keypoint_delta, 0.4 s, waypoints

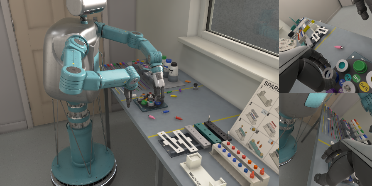R -49 653 1189, 0 100 0, 0 0 100, 42, tips 15 18 124, 24 75 125, 7 75 125. L 109 664 1267, 0 100 0, -31 0 95, 29, tips 15 -23 124, 24 -66 125, 6 -68 125. Base. Camera 725, 1 45 89, 100 -1 0

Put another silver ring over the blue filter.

R500500500500500505500500496t500500500i500500500m500500499 L500516500505500486496500514t501488497i499507498m500505498
